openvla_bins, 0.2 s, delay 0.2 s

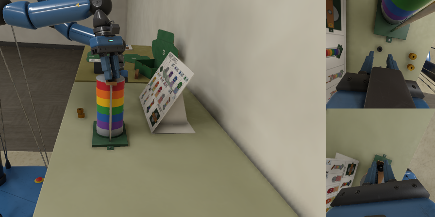R -166 -107 876, 14 98 13, -74 20 -65, 20. L -204 -44 1164, -4 99 14, -98 -1 -21, 40. Base. Camera 513, 9 -92 -38

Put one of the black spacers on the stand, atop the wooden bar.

129 121 125 128 128 128 103 128 135 127 128 128 128 124 128 128 128
